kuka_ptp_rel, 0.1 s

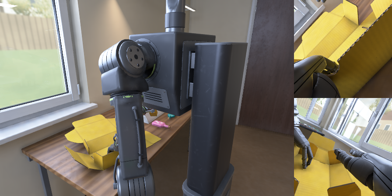R joints 62 50 -113 85 8 33 63, 428 -128 86, -9 53 -84, 43 78 45, 40, tips 58 73 73, 29 121 81, 5 132 82, -19 122 81, -41 102 71. L joints -20 12 -35 112 -20 -54 30, 324 50 13, 4 0 -100, -98 22 -4, 76, tips 14 3 104, 18 -86 105, 4 -86 105, -10 -86 102, -23 -85 87. Torso joints 811. Base. Camera -269 504 552, 63 -72 -29, -75 -66 -1

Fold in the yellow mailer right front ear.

R: PTP_REL {A1 -1.72, A2 -3.42, A3 0.36, A4 -6.70, A5 0.41, A6 5.66, A7 0.48}
R: GRIP(40.2)
L: GRIP(60.9)
